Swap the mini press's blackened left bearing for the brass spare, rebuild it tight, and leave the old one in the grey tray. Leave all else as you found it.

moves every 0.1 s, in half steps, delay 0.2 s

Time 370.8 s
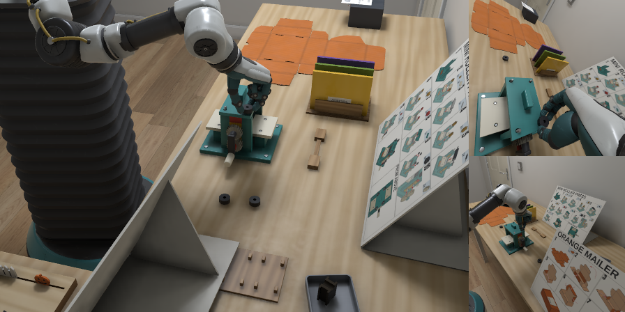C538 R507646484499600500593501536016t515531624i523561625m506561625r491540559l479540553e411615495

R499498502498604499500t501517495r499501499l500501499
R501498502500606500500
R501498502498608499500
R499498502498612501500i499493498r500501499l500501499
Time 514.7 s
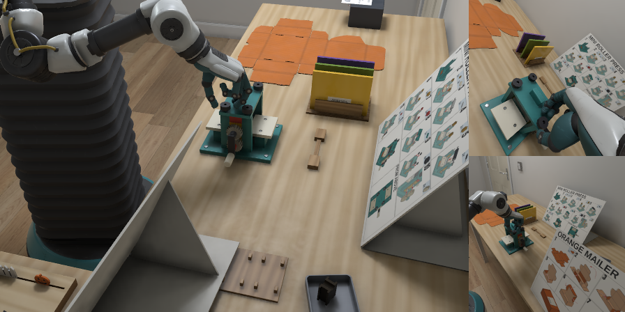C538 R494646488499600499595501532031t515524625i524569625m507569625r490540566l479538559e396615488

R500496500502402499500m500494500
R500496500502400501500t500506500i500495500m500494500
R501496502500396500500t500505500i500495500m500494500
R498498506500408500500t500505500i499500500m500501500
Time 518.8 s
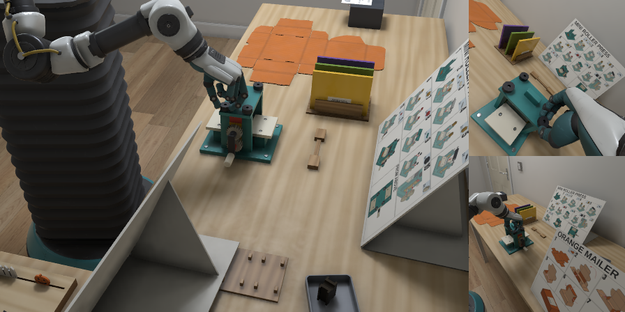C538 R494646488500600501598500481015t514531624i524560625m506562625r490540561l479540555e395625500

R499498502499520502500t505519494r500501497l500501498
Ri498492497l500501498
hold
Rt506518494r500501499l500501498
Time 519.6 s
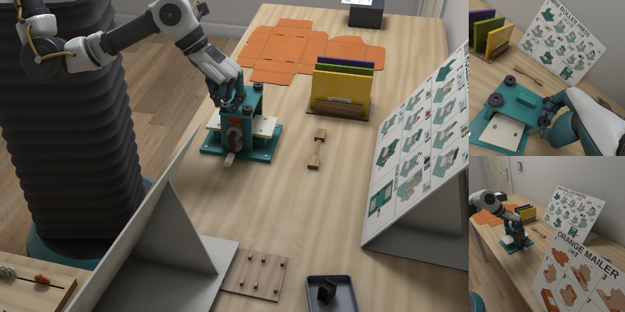C538 R494647488499600500592501461015t513532624i524561625m506562625r490542557l478542551e398627506

hold
R502498501500526500500
R502498501498550499500
R501498502498560499500t506519494r500501499
R501498502500558500500
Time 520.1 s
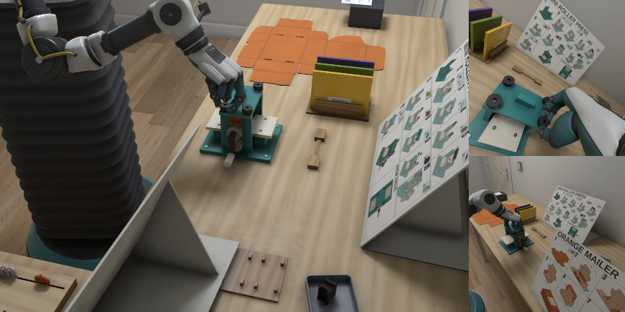C538 R494647488499600501589501454015t514531624i524560625m506561625r490542556l478542551e399628508

R502498501500538500500
hold
Rt510519494
hold
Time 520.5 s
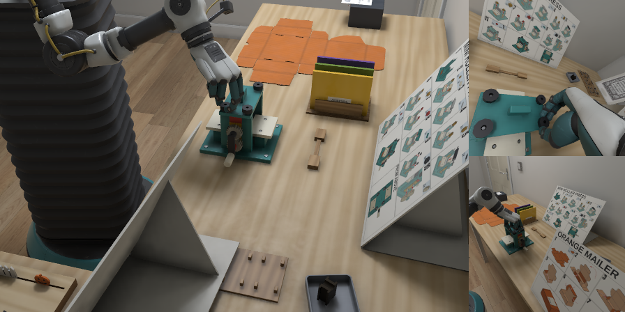C538 R495647488500600501566501425014t512531624i524560625m506561625r490543556l478542550e405630519

R500498500498506499500
R500498500498526499500
R500498500500548500500
R500498500500560500500t511520494
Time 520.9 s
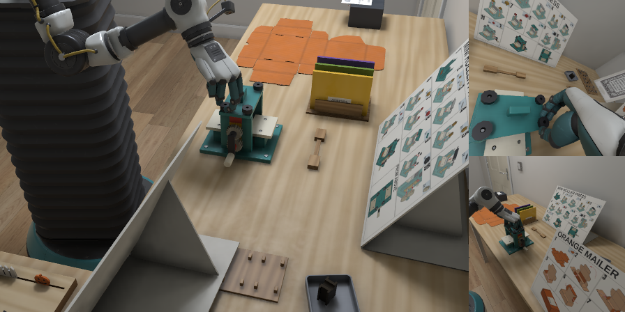C538 R495647488500600500563500422014t512531624i524560625m506561625r490543556l478542550e407630521

R500498500500558500500
R500498500498538501500
R498496501498516501500t512520493m499491496
hold
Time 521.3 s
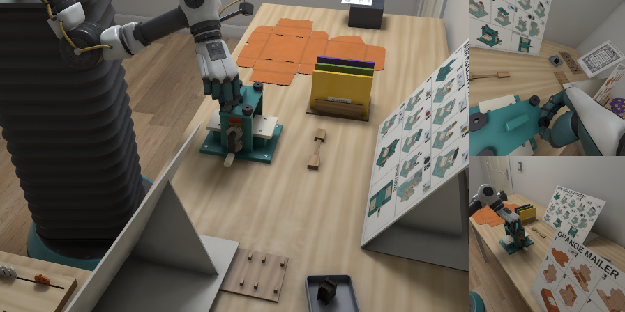C538 R495647488500600501529501404015t512531624i524559624m506562625r490543556l478542550e415628528

R498498499500502500500
hold
hold
R498496499500528500500
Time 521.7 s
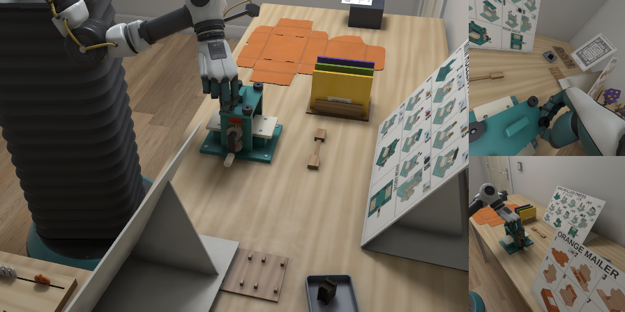C538 R495647488500600500526500404015t512531624i524560624m505562625r490543556l478542550e415628528

R498496499500552500500
R501498502500562500500
R501496502498558499500
R502496501498536499500t513520493i497491497
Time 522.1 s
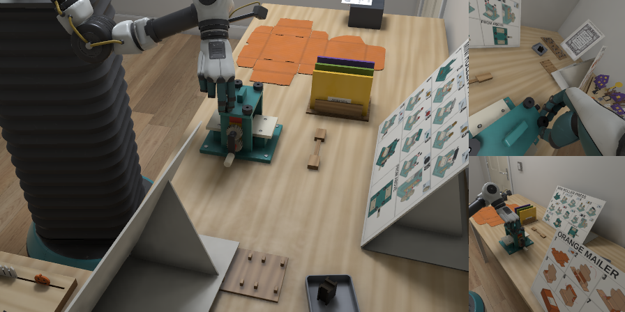C538 R494647488500600501497501400015t512531624i524560625m505560624r490543556l478542550e421625530

R500496500500516500500
Rt507519494
R498496501
Rt505515495i499494498m501493497
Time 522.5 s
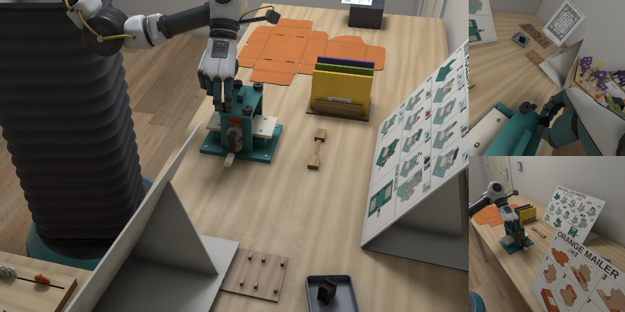C538 R495647488500600500481500402014t517531624i523559624m505561625r490543556l478542550e425622531

Rt502505498i500498499m500498499
Rt500499500i500501500m500501500
Rt500497500i500503500m499503500
Rt501496500i499505500m500505500
Rt500494500i500508500m501507500r500498504l500499504
Rt499496500i500507501m501505500r500499504l500499503
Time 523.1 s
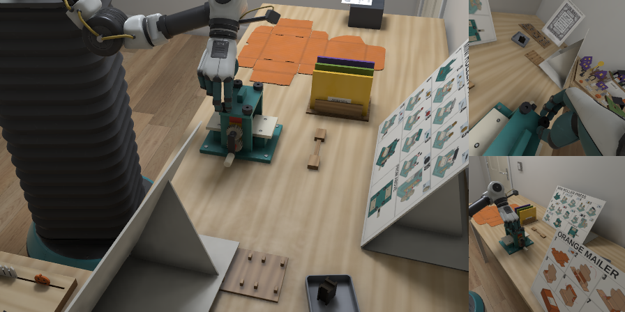C538 R495647488500600500480500402019t516528624i523562625m505564625r490543556l478542550e425622531

Rr500498507l501498506
Rl500499503
Rt499500500r500500504
R498494501r500500502l500500502
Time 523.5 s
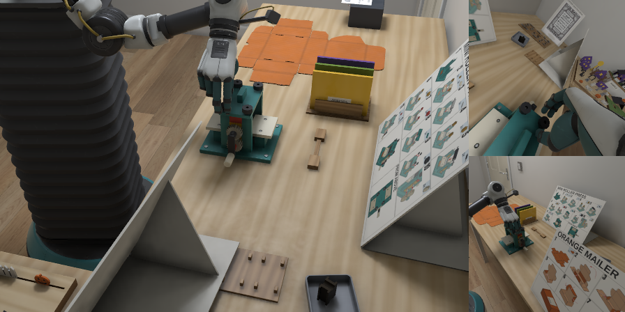C538 R495647488500600500480500402031t516524624i523569625m506570625r490541561l478540555e425622531

R498492501r500500502
R499490502
R499484504500494500500r500500502l501500502
R497474503500490500500
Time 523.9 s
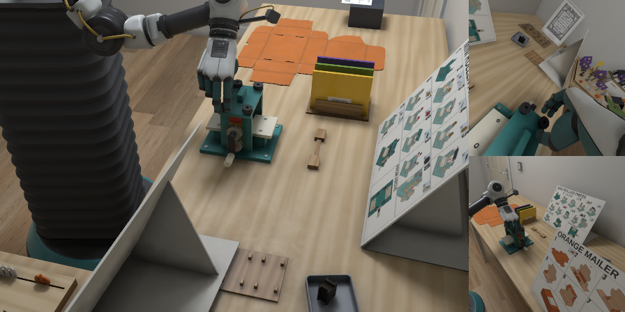C538 R495646488500600500480500402031t515524624i523569625m506570625r490541565l478539558e425622531

R498460501500486500500
R500450500500482500500
R510452495505474506500
R520458489509462511500
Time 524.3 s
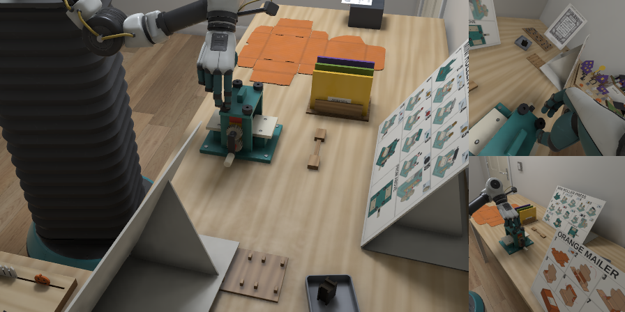C538 R495640488500600501489501401031t515524624i523569625m506570625r490541566l479539559e426622530

R529460486511452514500
R534460485511444518500
R536458485509442519500
R536456485506442521500
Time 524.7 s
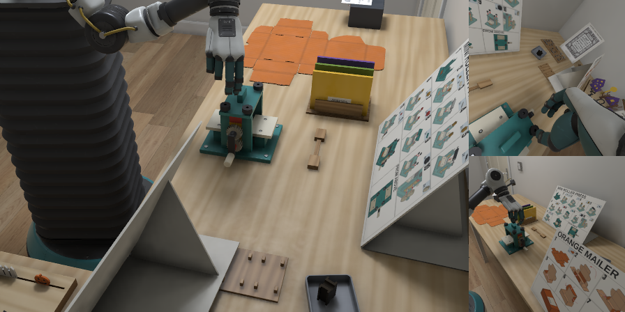C538 R500631485490599506519508402031t515524624i523569625m506570625r490541566l479539559e431616524

R536458485504444522500
R536458485502444521500
R535458487500444521500
R534458489498444520500
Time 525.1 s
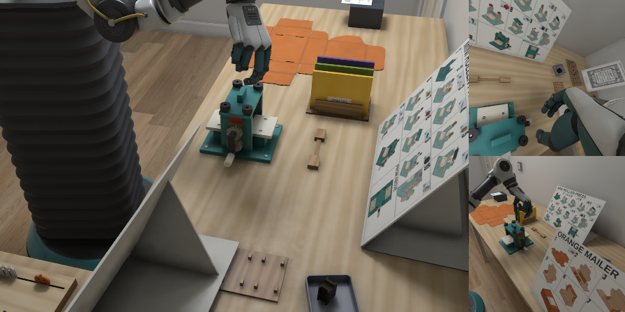C538 R507624482474596503552517416031t515524624i523569625m506570625r490541566l479539559e438608521

R534458489494444521500
R532460491492444521500
R532458491490444520500
R530458490487446517500
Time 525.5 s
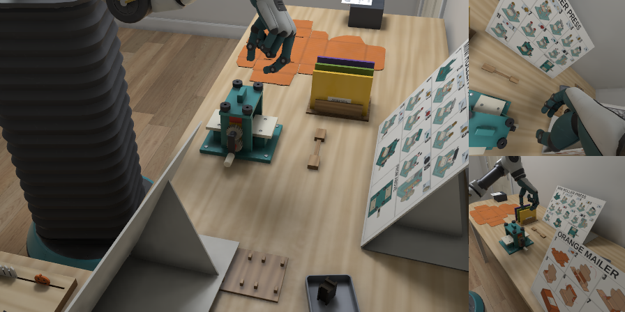C538 R514616478459591488578528444031t515524624i523569625m506570625r490541566l479539559e446597521

R530458490485446514500
R528460489484448512500
R528460489482448511500
R526464491483452510500
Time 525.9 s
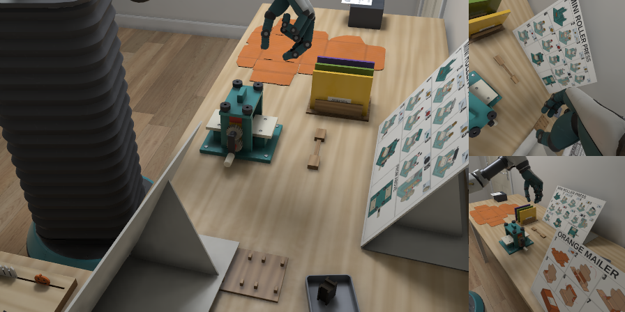C538 R522606474458581460591537480031t515524624i523569625m506570625r490541566l479539559e453584523

R520470495486462506500
R511480497489476501500
R502488499494488500500
hold
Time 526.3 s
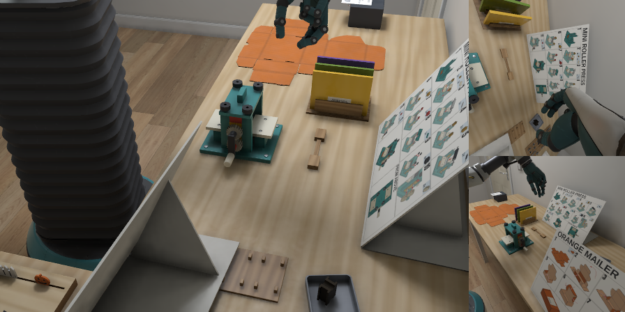C538 R528600471468574441591542503031t515524624i523569625m506570625r490541566l479539559e454581524

hold
hold
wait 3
R494494505
hold
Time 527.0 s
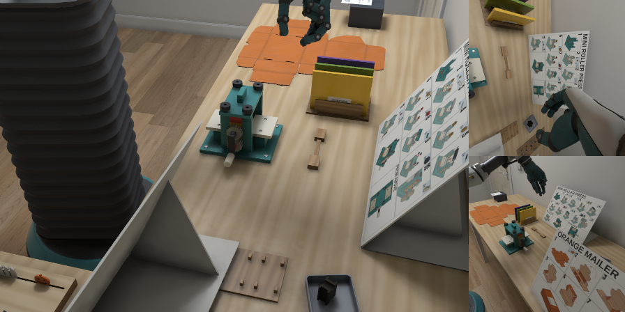C538 R529599470471572437590542507031t515524624i523569625m506570625r490541566l479539559e454581524

hold
hold
B501497496
B503488485
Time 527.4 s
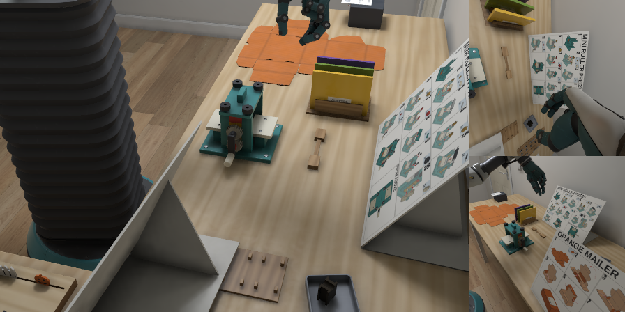C538 R528599470471572437590542507031t515524624i523569625m506570625r490541566l479539559e454582524

B506475470
B509464455
B510454443
B511448436
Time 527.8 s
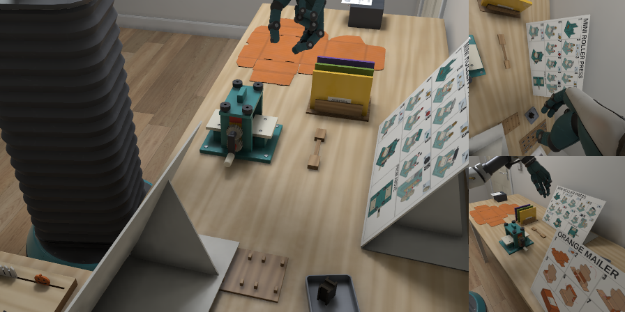C538 R520598450465571439591542498031t515524624i523569625m506570625r490541566l479539559e450581507

B512445433
B511446433
B510449436
B509457446
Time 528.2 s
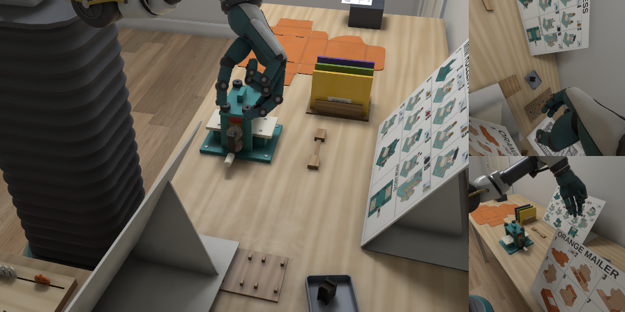C538 R492599397454572448588542481031t515524624i523569625m506570625r490541566l479539559e436582470

B508467458
B505479473
B502491489
hold
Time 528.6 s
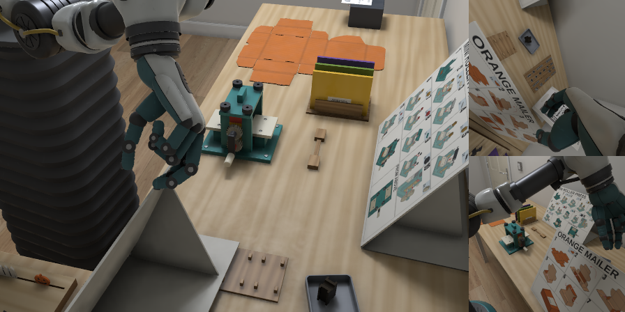C538 R469599369448572455585542469031t515524624i523569625m506570625r490541566l479539559e423582449

hold
hold
hold
hold
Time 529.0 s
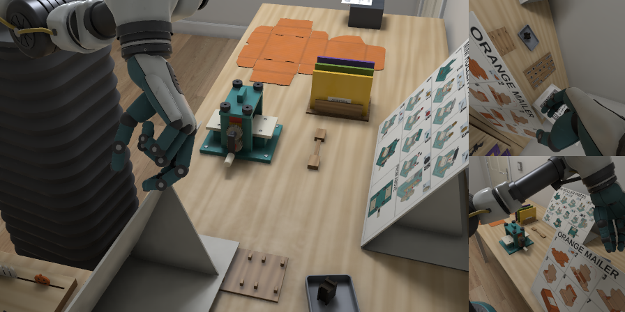C538 R469598370448572454585542469031t515524624i523569625m506570625r490541566l479539559e423582448

hold
hold
hold
hold
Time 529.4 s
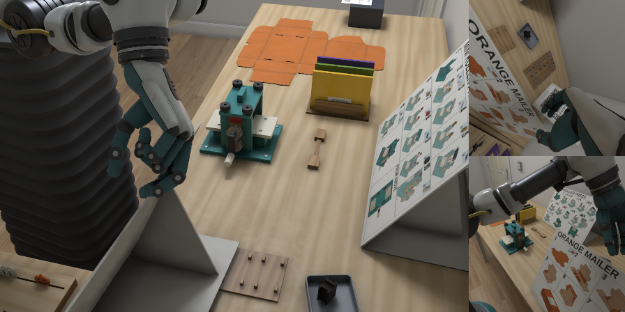C538 R468599368448572455585542469031t515524624i523569625m506570625r490541566l479539559e423582448

R504508501
R507524498
R509538498502500501500
R504544501
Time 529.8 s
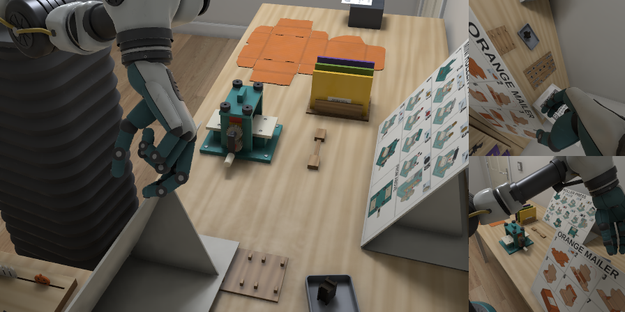C538 R470601369448572454585542469031t515524624i523569625m506570625r490541566l479539559e423582448

R496542505
R487534509
R485522508
R490514505
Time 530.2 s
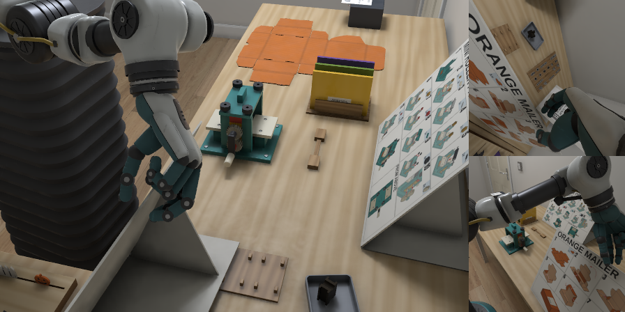C538 R469611369447572455585543469031t515524624i523569625m506570625r490541566l479539559e421587449

R494506505
hold
hold
Rt500505500i500495500m501496500
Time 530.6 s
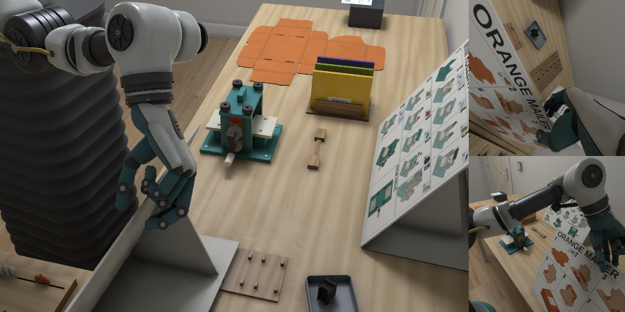C538 R468613369447572455585543469031t515524624i523569625m506570625r490541566l479539559e420589449

hold
Ri500495500m500496500
Rt500504500i500495500m500496500
Rt500504500i500495500m500496500
Ri500494500m500496500
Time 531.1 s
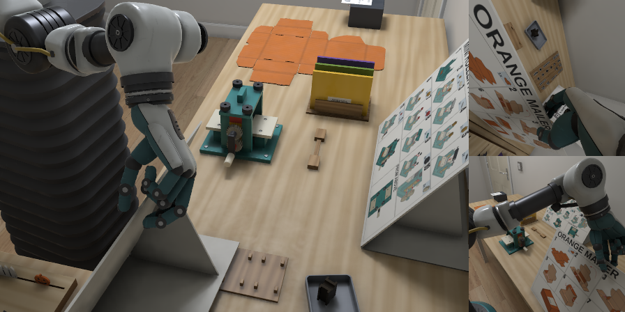C538 R468613369447572455585543469021t515529624i523564626m506565625r490541566l479539559e420589449

Rt500504500i500494500m500496500
Rt500504500i500494500m500496500
Rt500504500i500494499m500496500
Rt500504500i500494499m500496500
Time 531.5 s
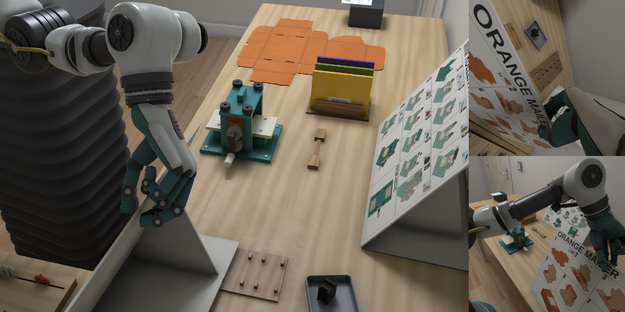C538 R468613369447572455585543469011t515533624i523557626m506560625r490541566l479539559e420589449

Rt500504500i500499499m500496500
Rt499504500m500496500
Rt499500500i500501500m500495500
Rt499500500m500498500
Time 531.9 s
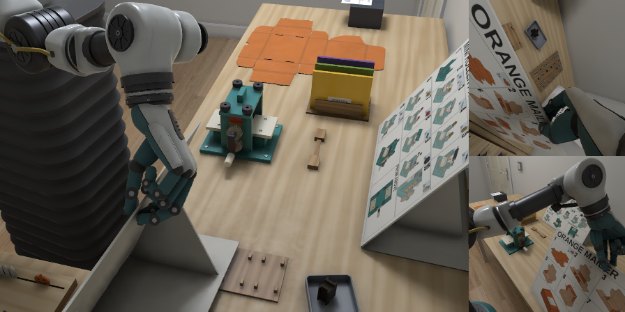C538 R468613369447572455585543469002t516538624i524554625m506555625r490541566l479539559e420589449

Rt502515494i498493497m499494496r500500498l500500499
Rt504530486i497486494m499488492r500500497l500500497
Rt506539477i496481490m498482488
Rt505537479i496482491r500500497l501501497
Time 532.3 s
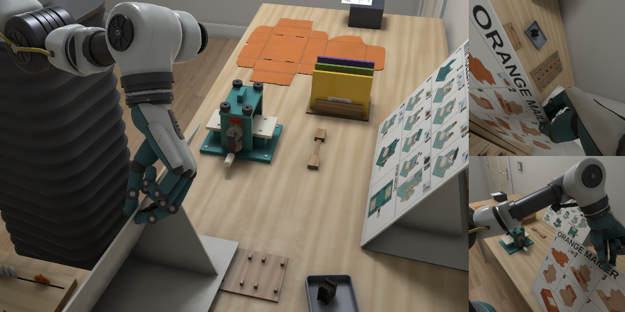C538 R468614369447572455585543469000t515540624i523553625m506553625r490541565l479539559e420589449

Ri496481491r500500497l501501498
Rl501501498
Rr500500497l500500498
hold
Rr500501497l500500498
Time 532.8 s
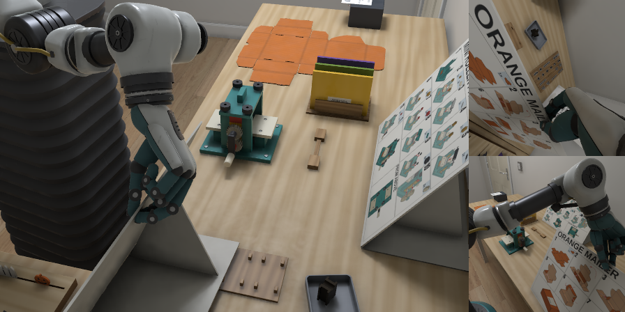C538 R468614369447572455585543469000t515541623i522553625m507553624r490541560l479540554e420589449

hold
R499494502r500501497l500501498
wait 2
Rr500501499
hold
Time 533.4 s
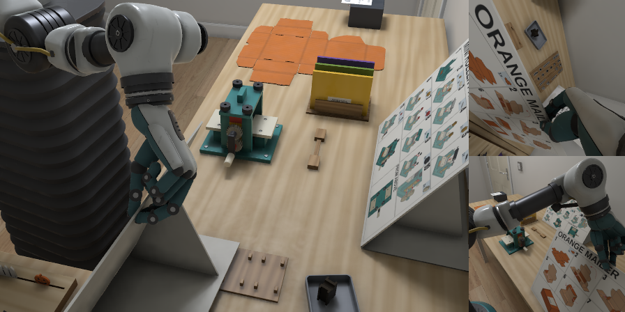C538 R468614369447572455585543470000t515541623i522553625m507553624r490542557l478541552e420589449

R496492505499502502500
R492490506502506507500
R492484506504508509500
R492476506504508509500
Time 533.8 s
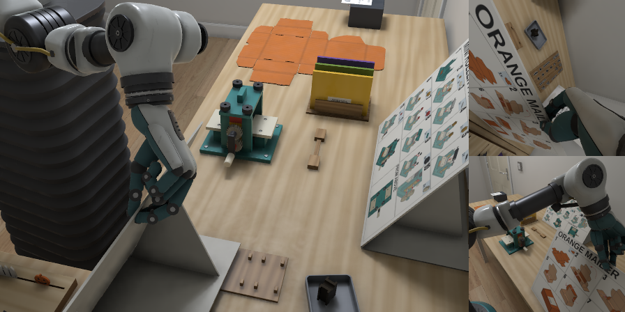C538 R468613369446572456584544469000t515541623i522553625m507553624r490542556l478541551e421588449

R492470506502508509500
R496468505
R498474506t504536479m498484491
hold
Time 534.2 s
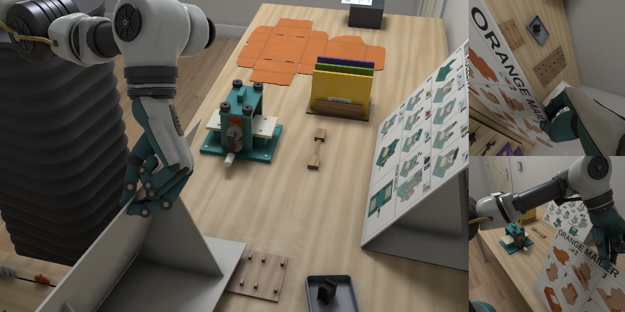C538 R466609370439569461579550465000t515541624i522553625m507552624r490542556l478541551e423582448

hold
hold
hold
R496492520500494500500
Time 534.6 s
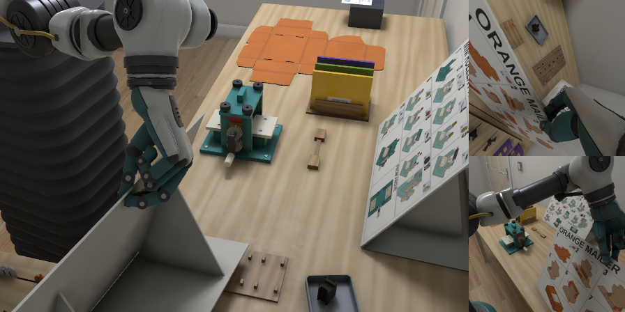C538 R466607370439569461579550465000t515541624i522553625m506552624r490542556l478541551e423582448

R493492538502490501500
R490492557504486499500
R489490572504482499500
R494490577502484501500
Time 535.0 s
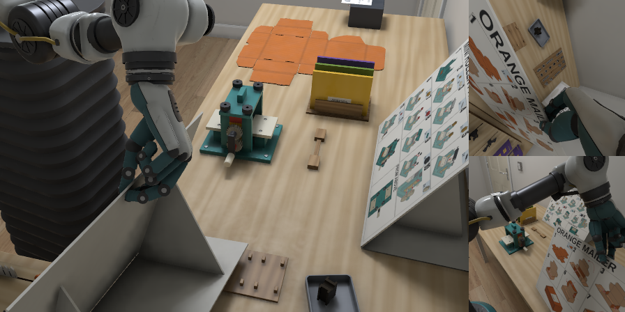C538 R466607375441570459581550470000t515541624i522554625m506552624r490542556l478541551e421589451

R502492578502490501500
R511496576t503536479i497480490m499485491
R517498578
R519498576501500502500
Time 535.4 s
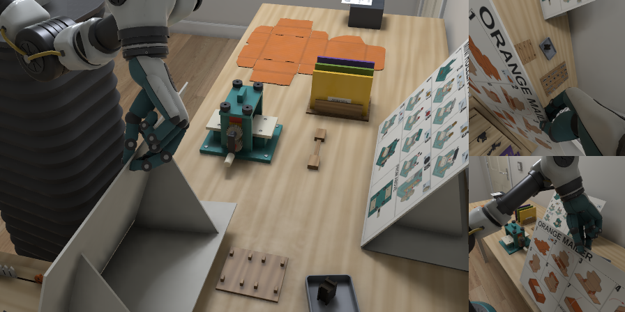C538 R465606390447571454584549479000t515541624i522554625m506552624r490542556l478541551e421599460

R519498576t502536479i495482491
R519498572
R516500565i495484492
R510508545
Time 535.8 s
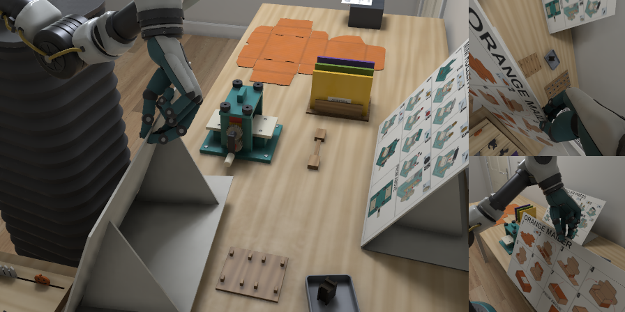C538 R470607406447571454584550480000t515540624i526552625m506552624r490542556l478541551e425602471

R506516523
R507518506i497481490
R510516501
R517514499498500501500
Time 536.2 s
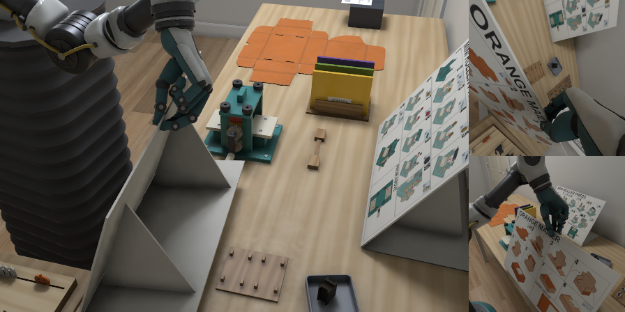C538 R472609414446571454584550479000t514541624i521554625m505552624r490542556l478541551e425603475

R521508498
R521506498498502499500
R521506498498502499500
R521506498
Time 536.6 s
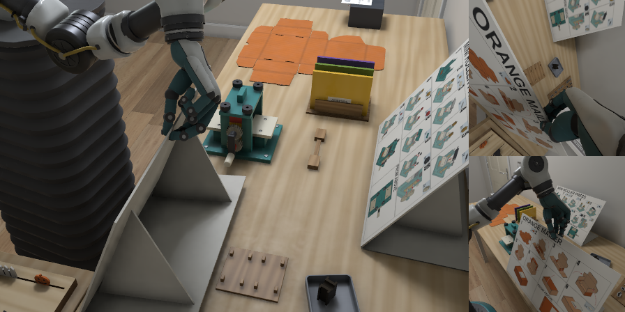C538 R476613413446570454584551479000t514541624i522553625m505552624r490542556l478541551e426603476

R520508497498500501500
R518506497
R515506498498500499500
R508502500
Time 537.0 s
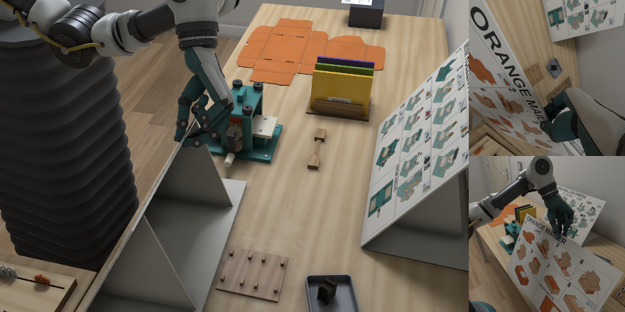C538 R481616411445569454583551477000t514541623i522553625m505553624r490542556l478541551e428599475

R503500503498500499500
hold
hold
Rt502528486i498486494m500488494
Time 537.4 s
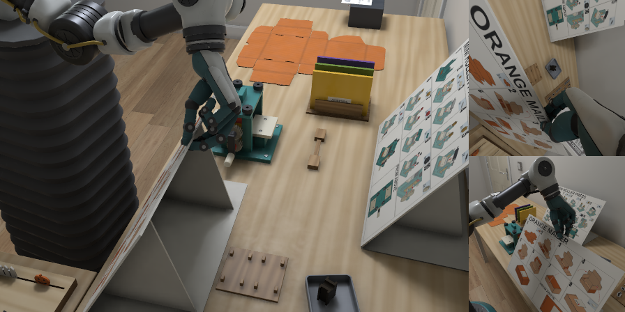C538 R482616411445569453583550477000t514541623i522552624m505553624r490542556l478541551e428598475

Rt500510496i499495498m500496498
Rt500499500i499501500m499501500
Rt499498500i499503500m499503500
Rt500496500i500506500m500506500
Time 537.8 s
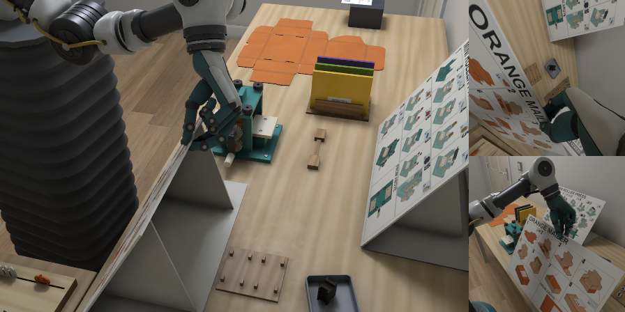C538 R483616411445569453583550476000t514539624i523553625m506553625r490542556l478541551e428598475

Rt501488500i500513501m500513501r500500503l500499502
Rt501488500i500512501r500499504l500498505
Rr500500505l500499504
R497496503t501498500i501503500m500503500r500500504
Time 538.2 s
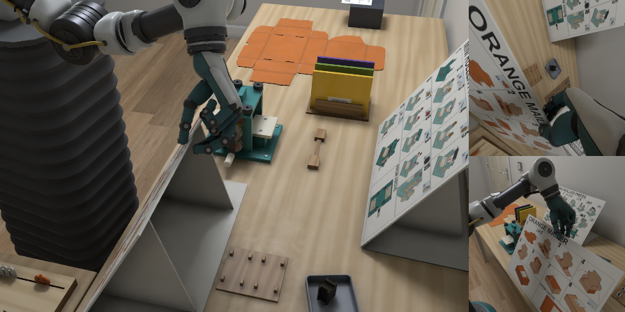C538 R483617411445569453583550477021t514528624i523564625m506564625r490542559l478540553e428599475

Rr499500503l501500502
R499494504m501501500
R504488501t500501500r500500502l500500502
R508480500r500500502l500500502
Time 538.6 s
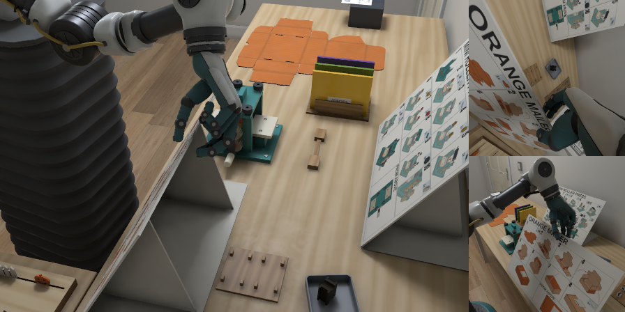C538 R483617411445569453583550477026t515526624i524567625m506567625r490542563l479540557e428599475

R513468500
R513460500r500499501
R504450501501500498500
R493448502499502496500t500494500i500506500m500506500r500499501l501499501
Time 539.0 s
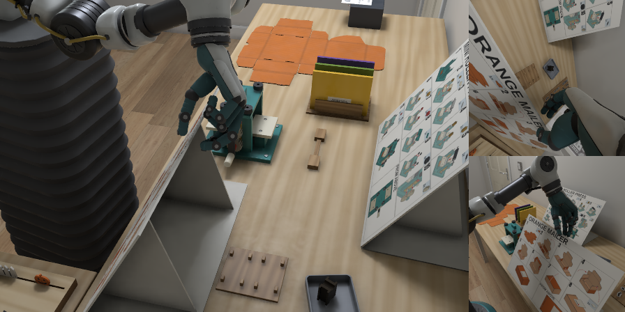C538 R485611410445569453583550477026t515526624i524567625m507567625r490542565l478540559e431594474

R477452502499504489500t500482500i500518500m500518500
R462464503499508483500t500471500i500529500m500528500
R449474504498510477500t500468499i500531499m500532500
R441478502496512472500
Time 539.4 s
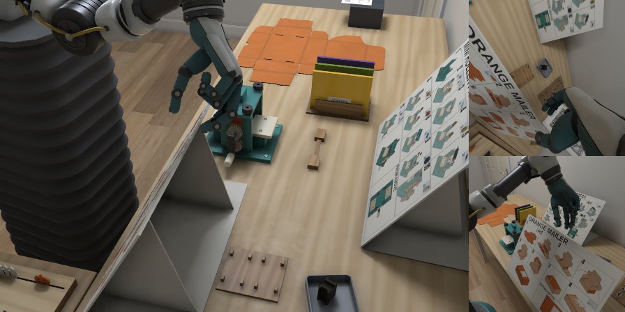C538 R481602410449573454586543474059t515510625i524584626m507584626r490541566l479539560e430595473

R437482502494512471500t500489498i500510498
R439482503491514472500
R439482503489514472500
R439482503488512471500
